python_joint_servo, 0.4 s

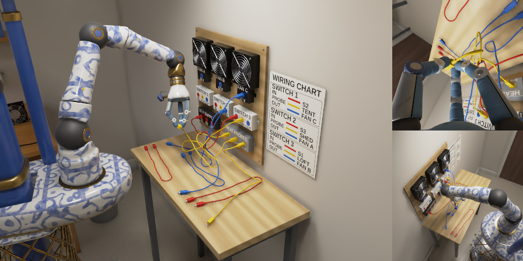R joints -59 30 -42 99 -6 72 7, 450 94 195, -8 -48 -88, 96 19 -19, 5, tips 0 -23 146, 3 1 147, -7 0 149. Torso joints 507. Base. Camera 179 -1123 771, 23 87 -44, 96 -28 -4
arm.servo_j([-1.037, 0.517, -0.738, 1.727, -0.107, 1.264, 0.128])
arm.gripper.move(0.005)
arm.move_thumb(0.000, -0.023, 0.146)
arm.move_index(0.003, 0.001, 0.147)
arm.move_middle(-0.007, 0.000, 0.149)
torso.move(0.507)
base.move(0.000, 0.000, 0.000)

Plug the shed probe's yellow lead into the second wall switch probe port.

arm.servo_j([-1.063, 0.477, -0.706, 1.754, -0.203, 1.164, -0.073])
arm.gripper.move(0.030)
arm.move_thumb(0.000, 0.001, 0.134)
arm.move_index(-0.028, -0.017, 0.119)
arm.move_middle(0.030, -0.018, 0.118)
torso.move(0.508)
